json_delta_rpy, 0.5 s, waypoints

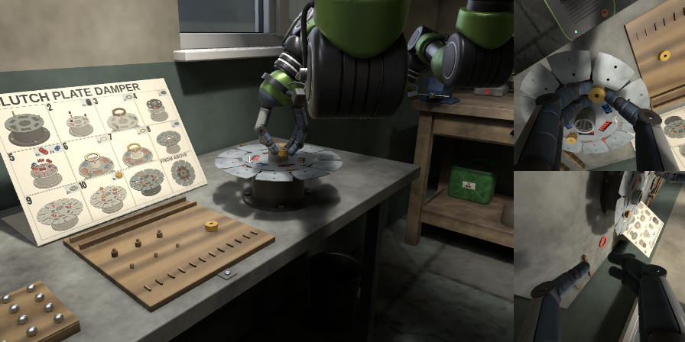R 430 -447 158, 50 70 -52, -2 61 80, 26, tips 0 -23 146, 12 21 147, -12 21 147. L 400 -47 136, 0 1 -100, 54 84 1, 14, tips 0 14 145, 12 -17 147, -12 -16 146. Base. Camera -85 558 347, 64 -70 -32, -74 -67 -1

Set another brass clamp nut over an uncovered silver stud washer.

{"right": {"position": {"x": 0.0, "y": -0.2, "z": -0.1}, "rotation": {"roll": 0.0, "pitch": -0.1, "yaw": 0.0}, "thumb": {"thumb_x": 0.0, "thumb_y": -0.4, "thumb_z": 0.0}, "index": {"index_x": 0.0, "index_y": 0.0, "index_z": -0.1}, "middle": {"middle_x": 0.0, "middle_y": -0.6, "middle_z": -0.5}}, "left": {"position": {"x": -1.2, "y": -69.1, "z": -11.5}, "rotation": {"roll": -0.4, "pitch": 0.1, "yaw": -3.5}, "grip": 0.00, "thumb": {"thumb_x": 0.0, "thumb_y": -11.1, "thumb_z": -4.5}, "index": {"index_x": 0.0, "index_y": 10.4, "index_z": -3.5}, "middle": {"middle_x": 0.0, "middle_y": 8.9, "middle_z": -3.2}}, "base": {"forward": 0.0, "left": -0.1, "turn_left": 0.0}}
